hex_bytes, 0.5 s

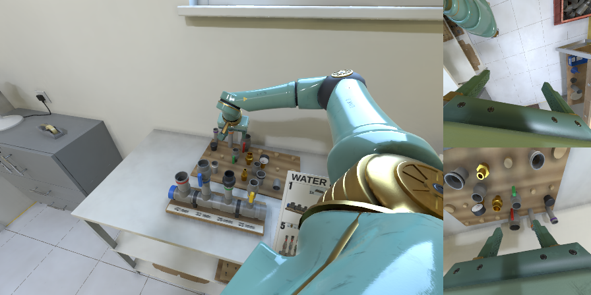R 58 434 604, 15 88 44, -96 2 29, 64. L -522 113 -386, 0 100 0, -70 0 -72, 110. Base. Head -46 40. Camera 642, 0 64 77, 100 0 0

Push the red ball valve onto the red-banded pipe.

41B6F2C6682B81084369E800800800800800800000800800800800800
